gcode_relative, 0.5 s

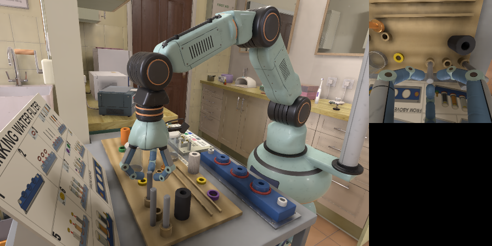R 559 59 96, -1 0 -100, 52 86 -1, 26, tips 0 -21 133, 19 11 133, -18 10 133. Base. Camera 719 475 382, -49 -82 -31, -87 50 6

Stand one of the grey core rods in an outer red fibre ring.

G91 G1 X-0.2 Y0.0 Z-10.2 A0.0 B0.0 C0.0 S0.0
M100 (thumb) 0.0 3.5 0.0
M100 (index) -4.2 -2.4 0.1
M100 (middle) 4.3 -2.9 0.1
